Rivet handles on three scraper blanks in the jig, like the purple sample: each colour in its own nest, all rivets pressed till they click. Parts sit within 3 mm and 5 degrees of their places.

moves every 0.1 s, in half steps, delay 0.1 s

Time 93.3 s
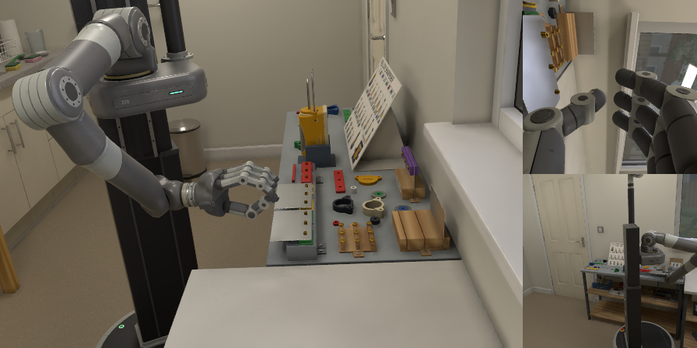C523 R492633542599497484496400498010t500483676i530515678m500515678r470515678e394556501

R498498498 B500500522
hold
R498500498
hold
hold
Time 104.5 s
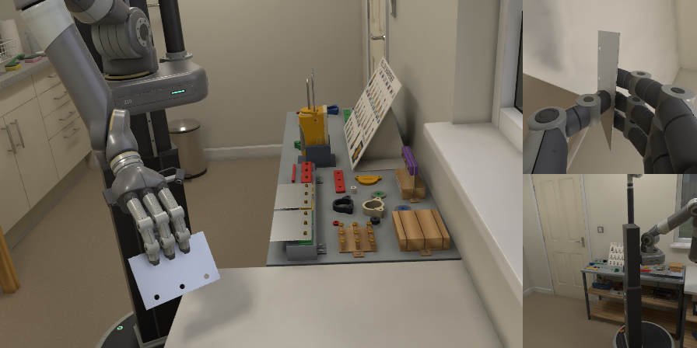C523 R444624468539567437536426443000t500491673i530508676m500508677r470509676e388484521

B500500438
R498500500 B500500432
B500500429
B500500429
B500500432
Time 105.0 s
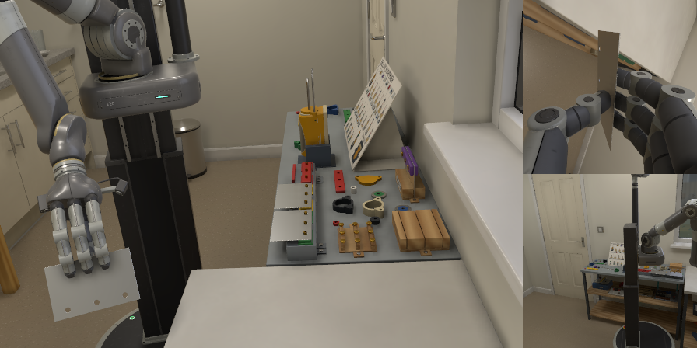C523 R404624462521567429519426436000t500491673i530508676m500508677r470509676e367484528

B500500439
B500500447
B500500458
B500500471
R502498499 B500500486
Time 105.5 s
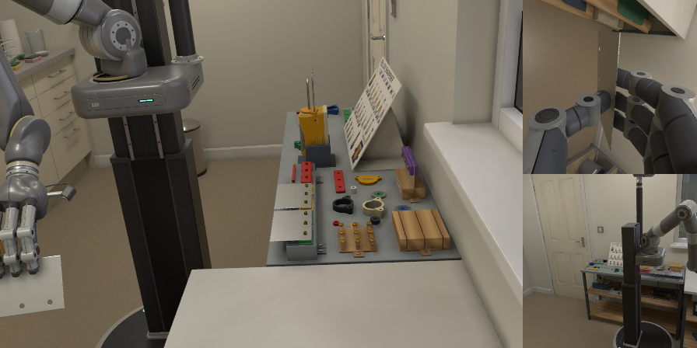C523 R375624465507567426506426434000t500491673i530508676m500508677r470509676e349484538

R504498499t500522489m500481490r500483491 B497500497
B489500501
B479500501
B468500500
B459500500
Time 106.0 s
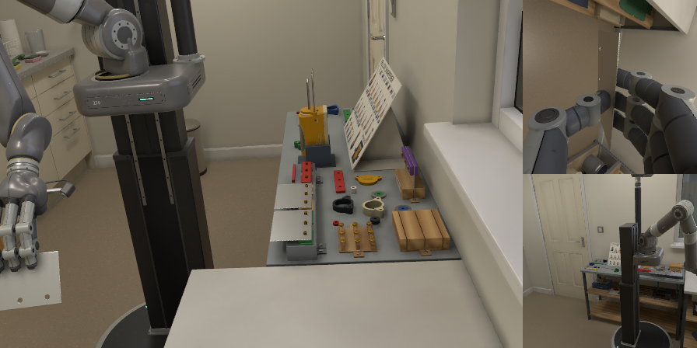C523 R373624470505567426505426433000t500490673i530508676m500508677r470508676e348484544

B451500500
B445500499
B440500499
B436500499
B434500499
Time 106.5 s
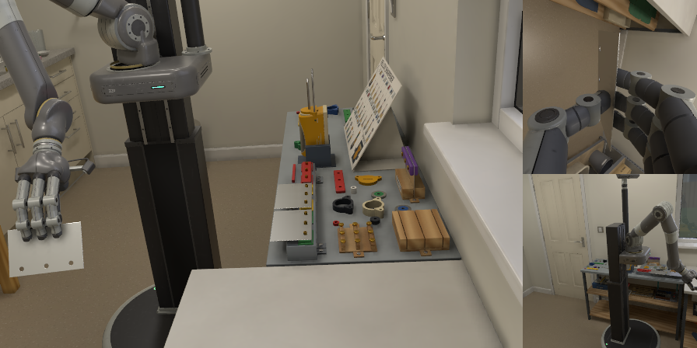C523 R375624502505567426505426433000t500490673i530508676m500508677r470508676e351483572

B434500499
B436500500
B440500500
B446500500
B453500499
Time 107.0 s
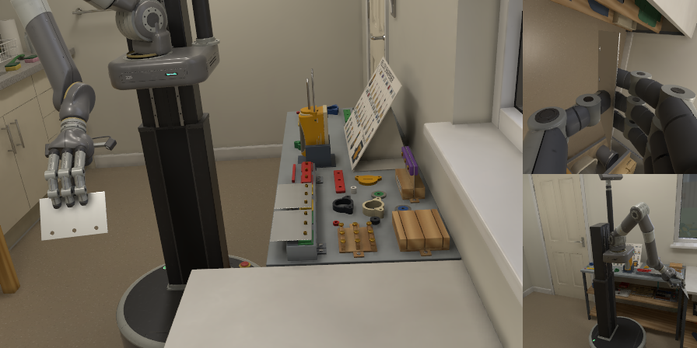C523 R378624537505567426505426433000t500490673i530508676m500508677r470508676e354484608

B461500499
B470500500
B480500500
B490500500
B498500503
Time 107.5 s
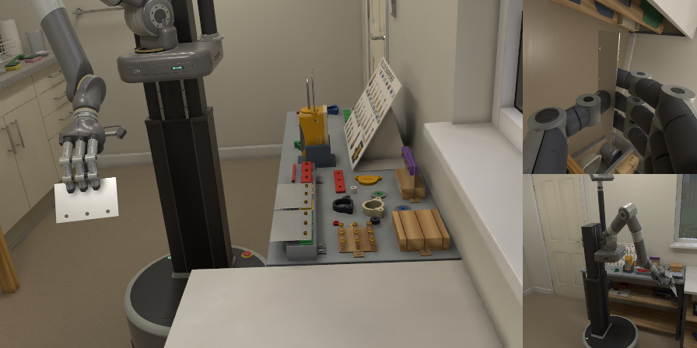C523 R380624555505567426504425434000t500490673i530508676m500508677r470508676e356484628

B501500510
B501500520
B500500529
R503500501 B500500538
B500500546
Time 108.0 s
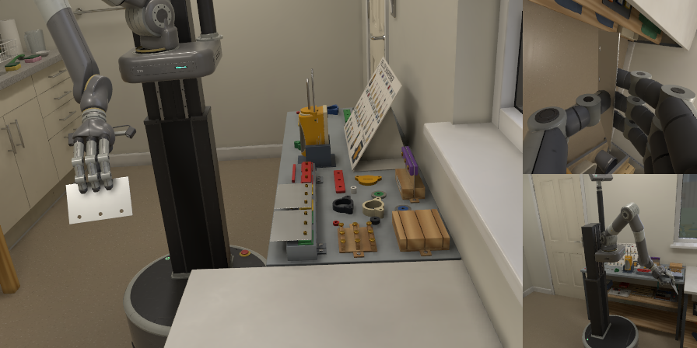C523 R390624553510567426509426434000t500490673i530508676m500508677r470508676e360484625

B500500553
R503498501 B500500559
B500500565
B500500570
Rt500521490i500482491r500482491 B500500574
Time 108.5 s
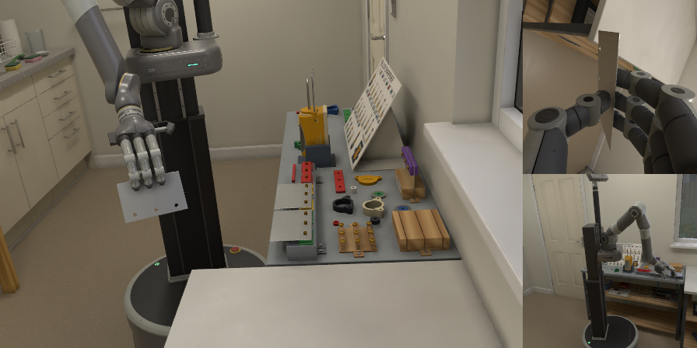C523 R419624551524567430522426437000t500490673i530508676m500508677r470508676e377484615

B500500577
B500500578
B500500579
R500498500500498500500 B500500579
B500500578
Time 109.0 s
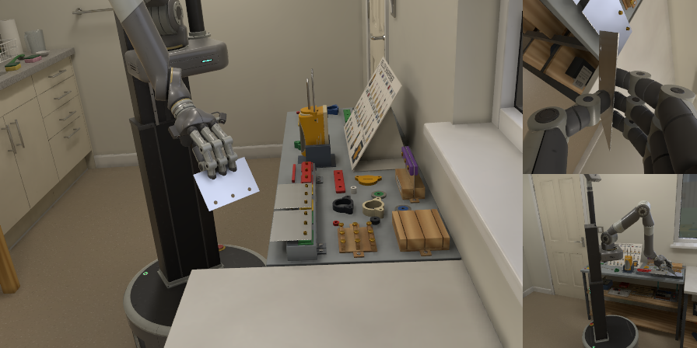C523 R462624560544567440540426446000t500490673i530508676m500508677r470508676e403484609

B500500576
B500500572
B500500567
B500500562
B500500556
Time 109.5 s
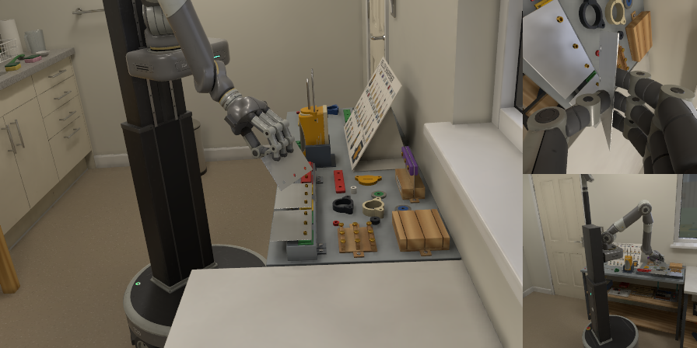C523 R502624582561567457555426461000t500490674i530508676m500508677r470508676e428483610

R498500499 B500500548
B500500541
B500500532
B500500524
B500500515
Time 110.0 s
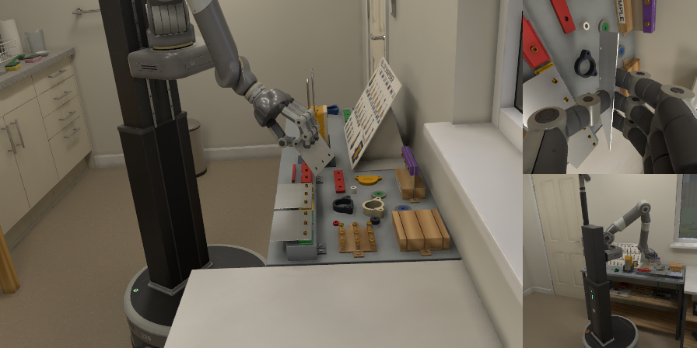C523 R520624598567567467560426471000t500490674i530508676m500508677r470508676e443484614

R496500498
hold
R498498499
R500498500500502500500
hold
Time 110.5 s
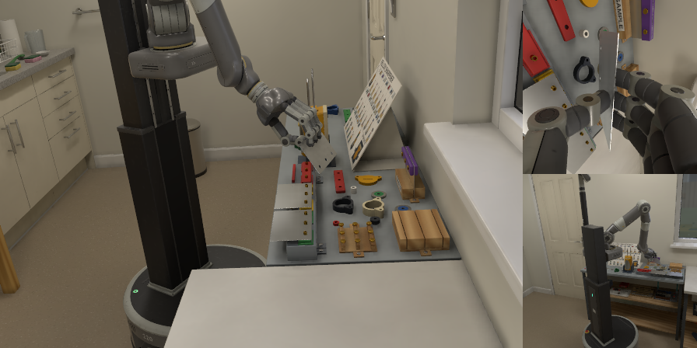C523 R521624599567567468561426472000t500490674i530508676m500508677r470508676e445484615

hold
R483502512498498495500
R465506523497494488500
R444510533494490480500
R433514543492488474500
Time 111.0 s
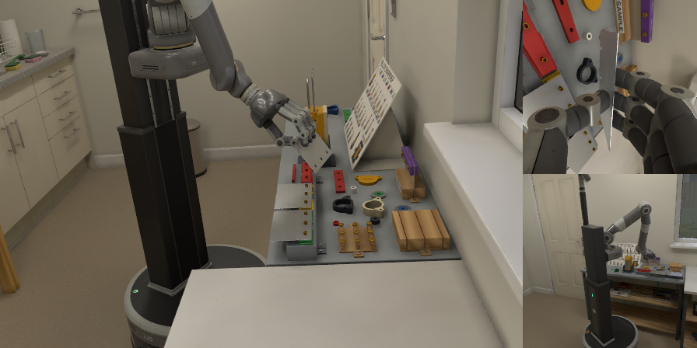C523 R516625603572562469557422474000t500490674i530508676m500508677r470508676e442486612

R430518548492488470500
R435522548491486469500
R439528544491486469500
R445532540492486470500
R456536536492486470500
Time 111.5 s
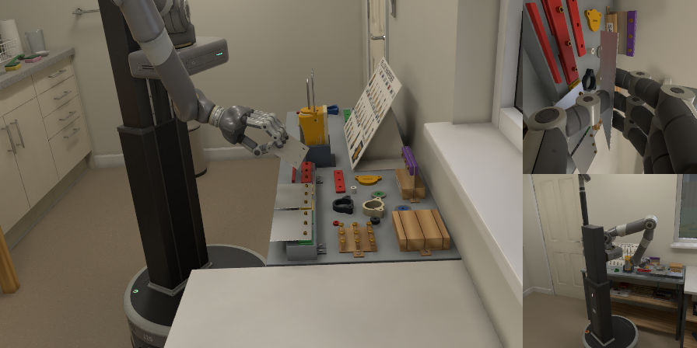C523 R500629614588540474538409486000t500490674i530508676m500508677r470508676e418512597

R466538530492486470500
R473542525492486470500
R480542519492486470500
R490544517492486472500
R496546513492488476500
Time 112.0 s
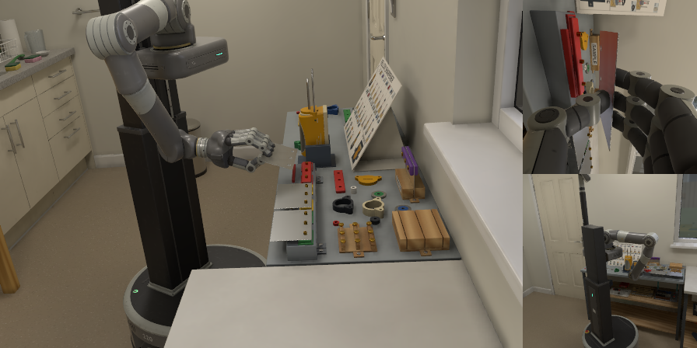C523 R490641623599508485508400497000t500490674i530508676m500508677r470508676e403543595

R505544509494492484500
R509536504498496490500
R508518502
hold
R500500500
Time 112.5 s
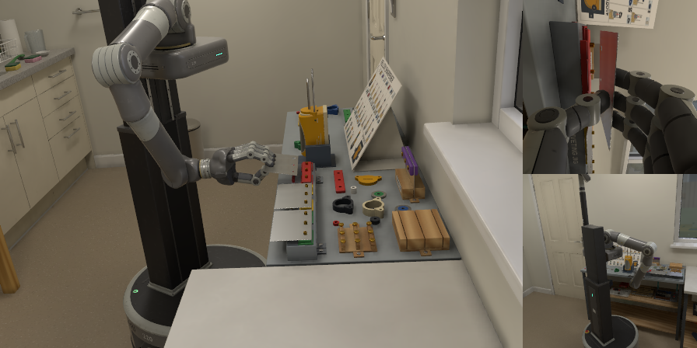C523 R492649625599496491496400500000t500490674i530508676m500508677r470508676e402562597

hold
R503500499
R519504498
R535508497
R544510497
R542510496
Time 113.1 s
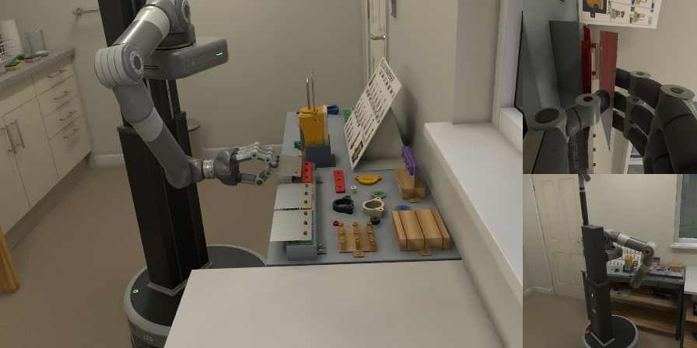C523 R494650625599497491497400500000t500490674i530508676m500508677r470508676e405563597

R528512498
R509512500
R497510501
hold
R496502500
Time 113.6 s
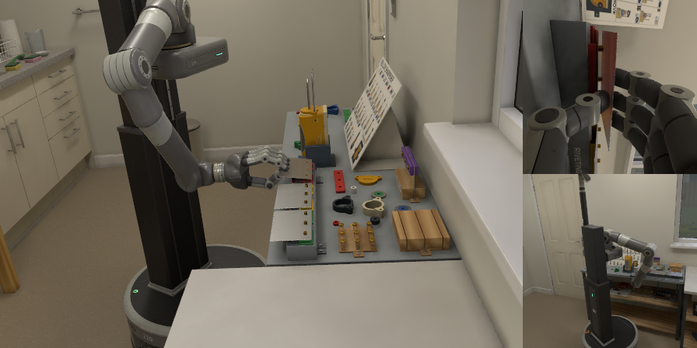C523 R502653624599496491496400500000t500490674i530508676m500508677r470508676e408566597

R496502500
R496504500
R498506499
R500510500
R500512500
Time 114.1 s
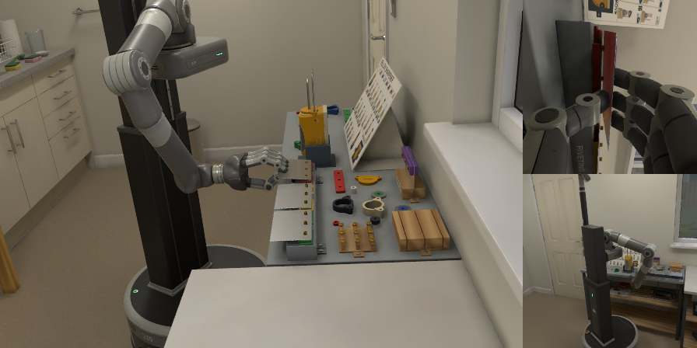C523 R501654624599496491496400500000t500490674i530508676m500508677r470508676e408567597

R499514502
R499514502
R500508500
hold
R500504500
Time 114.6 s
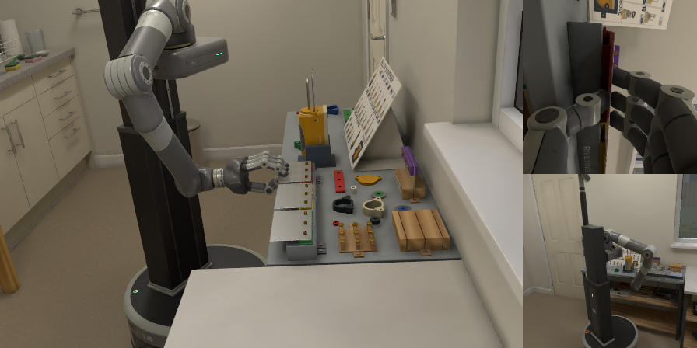C523 R501657624599496491496400500000t500490674i530508676m500508677r470508676e408570598

hold
Rt500516493i500487493m500485493r500486493
Rt500506498i500495498m500495498r500495498
Rt500499500i500501500m500501500r500501500
Rt500498500i500502500m500502500r500502500
Rt500497500i500502500m500502500r500502500
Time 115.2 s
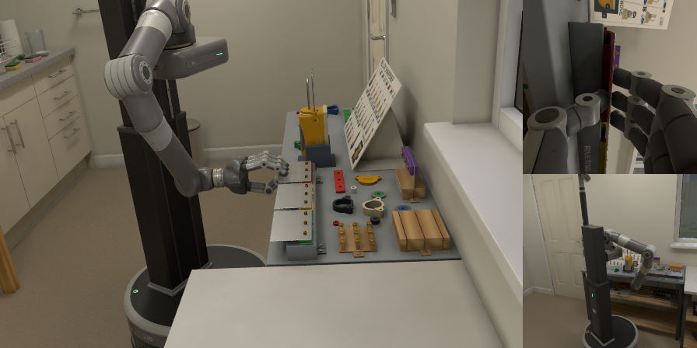C523 R501658624600497491497400500000t500489674i530510677m500510677r470510677e408570598

R503502499501500498500i500501499m500501499r500501499
Rt500497500
Rt500496500
R501502498
R494502499t500495501
R482504500t500495501
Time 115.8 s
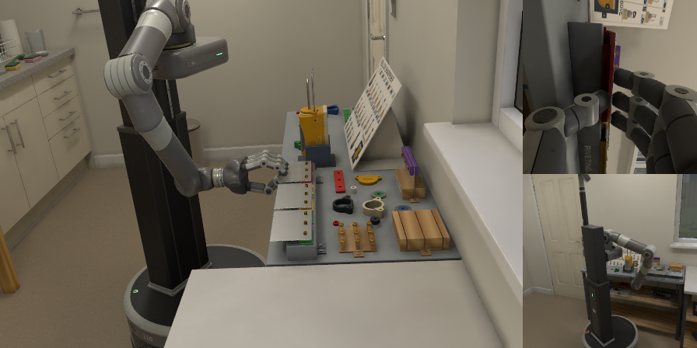C523 R500658624600497491497400500000t500488673i530512676m500512677r470512676e408570598

R470502503t500496501
R462496504t500500501
R474478503t500502500
R491458500t500501501i500501501m500502501r500501501
R500434500t500499501i500502501m500503501r500502501
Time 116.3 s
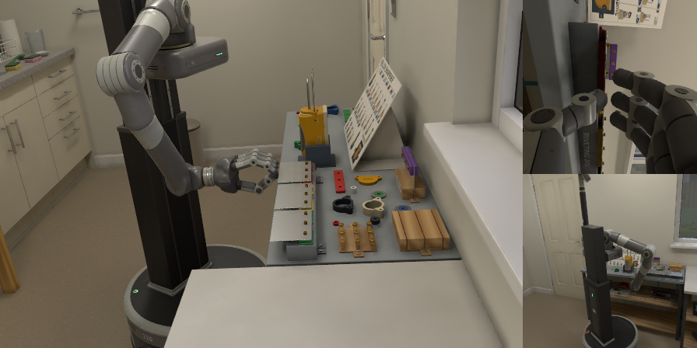C523 R493655625599496491496400500003t500485674i530512676m500511677r470511676e404568598

R502414501t500498501i500503501r500503501
R500408500i500502501e502412486
R500414500i500502501e500418491
R502434501m500501501r500501501
R500454500t500499500
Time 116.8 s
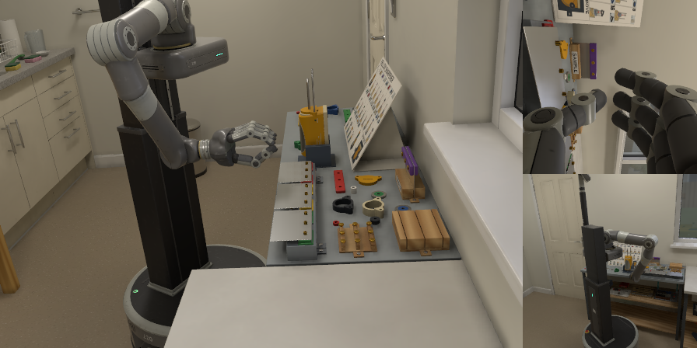C523 R493632625599497490497400500008t500484675i530515678m500514678r470514677e403547595

R500476500m500501500
hold
hold
Ri500501500
Rt500499501r500501500
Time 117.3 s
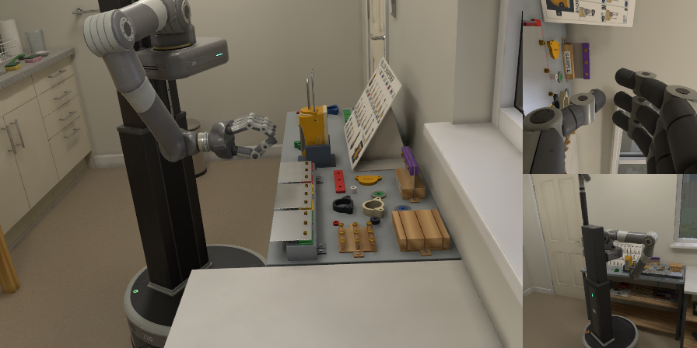C523 R493628625599496491496400500009t500483675i530515678m500515678r470515678e402541595

Rt500489505i500516505m500511504r500516504
Rt500465508i500549506m500535507r500554505
Rt500445505i500576497m500559504r500581494
Rt500439497i500582480m500561496r500585477
Rt500456493i500554480m500542493r500550481
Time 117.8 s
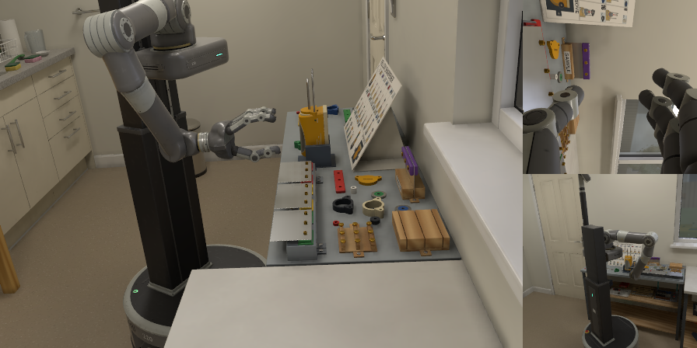C523 R493628625599496491496400500094t500444684i530576683m500561685r470580681e402542595

Rt500474493m500520494r500522488
Rt500487495i500515488r500513489
Ri500510491
R500500504500498500500t500501498i500508493m500496499
R499506521496492500500t500510499m500488500
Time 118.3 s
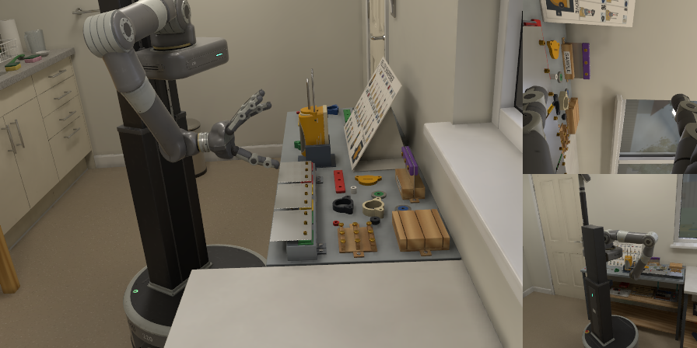C523 R493628625599496491496400500153t500409676i530622659m500590678r470622658e402542595

R500514542490486502500t500511500m500489500
R503520568485480504500t500510500m500489500r500501500
R503524586480474504500t500508500m500489500
R503526595479470503500t500507499m500489499
R507526597477468502500t500506499m500489499
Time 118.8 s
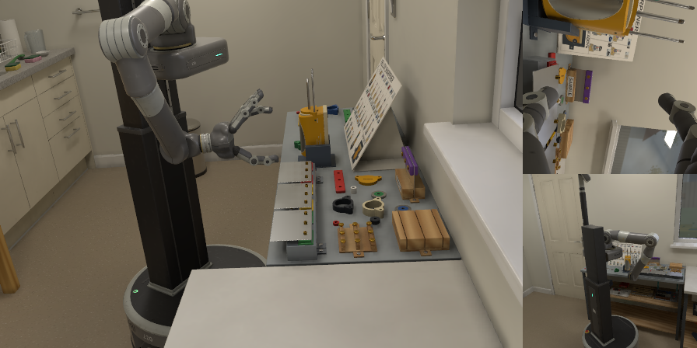C523 R493632639600498506497401511128t500422677i530624657m500573679r470626656e411545593

R509524597474468503500t500506500m500489500
R510524600471468504500t500507500m500487500
R512522599470468503500t500508500m500487501e608506506
R514520600470466503500t500509500m500488500e614502513
R519518600465466503500t500509500m500488494
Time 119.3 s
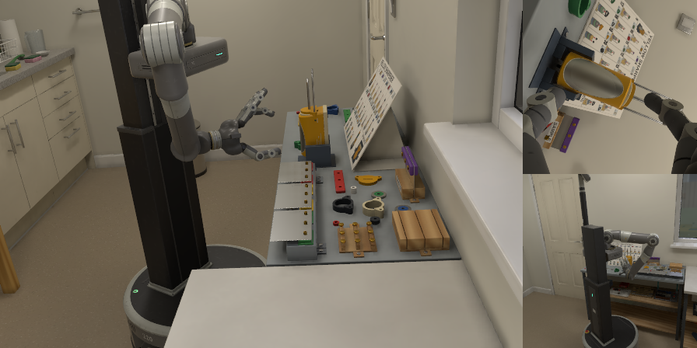C523 R495639667594505534492407535100t500432676i530624657m500554678r470625657e434551593

R521514599463468502500t500509500m500488489
R526512599461468503500t500510500m500487484
R530508599457468502500t500510500m500489488
R535504599453466500500t500510499m500490493
R537500598450466498500t500511493m500492498
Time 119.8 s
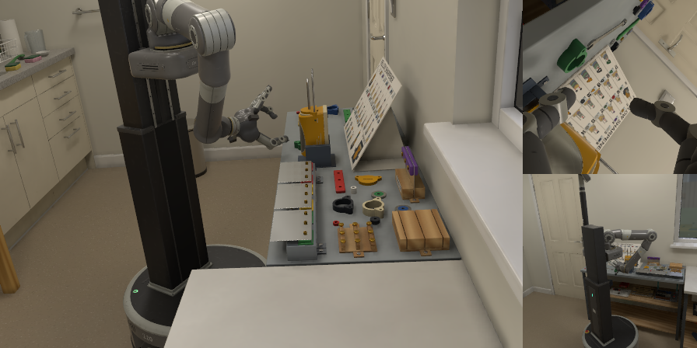C523 R502644699578526557476428565063t500446676i530624657m500532661r470625657e465548601

R544496597448466497500t500512488e635430594
R549494592445466498500t500512484e621418605
R548494585450466498500t500512488
R544496574456468499500t500509493
R548498570459470502500t500507498
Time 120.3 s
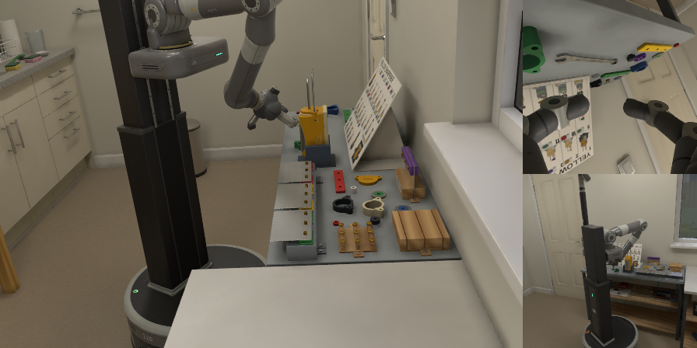C523 R514644724559553561450465579037t500466659i530624657m500526660r470625657e498529627

R554500568461470503500t500503501
R556500569462470504500t500498502i500498502m500491496r500498502
R558500568463470507500t500502500i500501500m500500499r500499500
R563502568463468509500t500503499m500502500
R568504566463466511500r500501499
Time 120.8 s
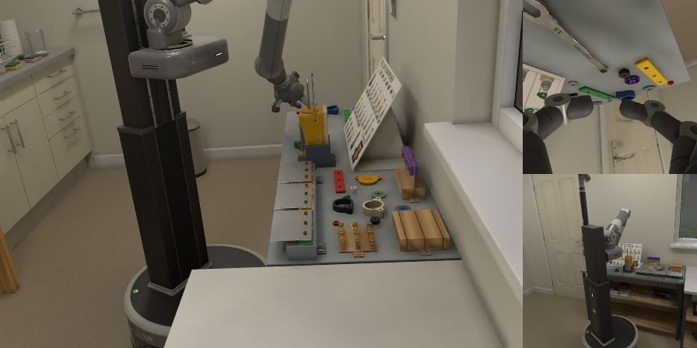C523 R529645743540576552428491568030t500470659i530625657m500522658r470622659e511502669

R572506563465466512500m500502501r500503497
R572508559465468512500r500503497
R570510554467470513500r500505496
R569512551471472515500r500503497
R569514546471474515500e516548554
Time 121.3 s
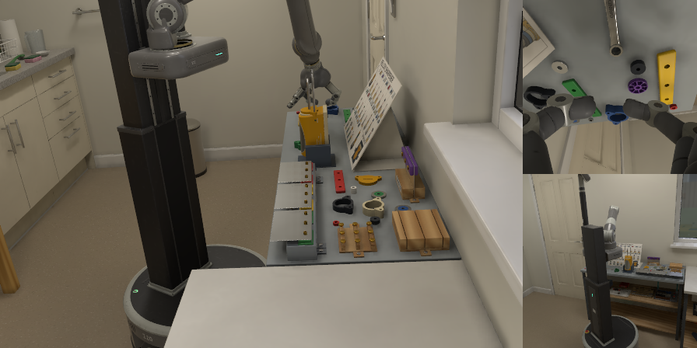C523 R547647759519591536411500546030t500472658i530623658m500525660r470620661e509495698

R565514545472474513500r500505496e516556563
R560514547474476512500r500503497e515566565
R555516542477478511500e512570563
R552516536478480509500r500505496
R549516532479482507500r500505496
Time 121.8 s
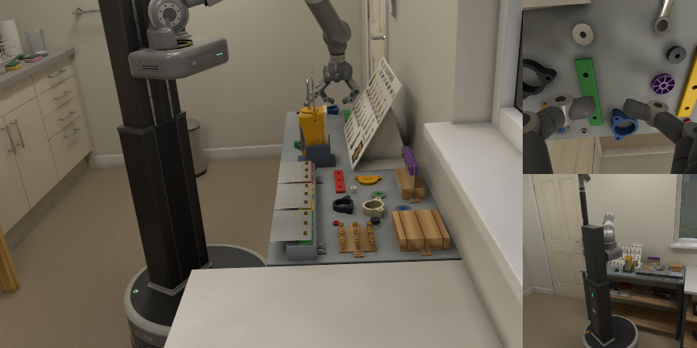C523 R565652772499599513402496520030t500472658i530623659m500525660r470619662e514512713

R540520528484484506500
R530522521488488503500
R517512510
Rr500501499
R501498498501500498500
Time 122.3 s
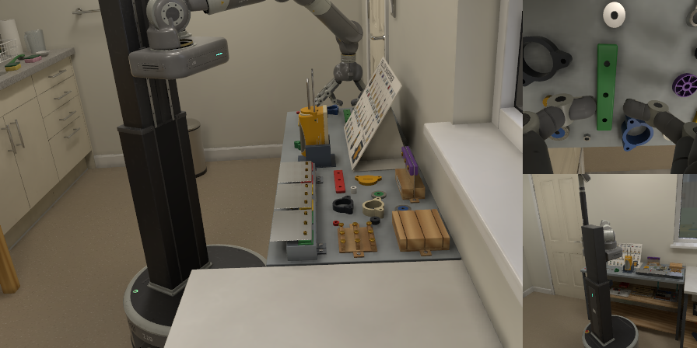C523 R573656778494600500401494510030t500472658i530623659m500525660r470624658e514531727

hold
R500504500
R501522503
R501542503
R501552503
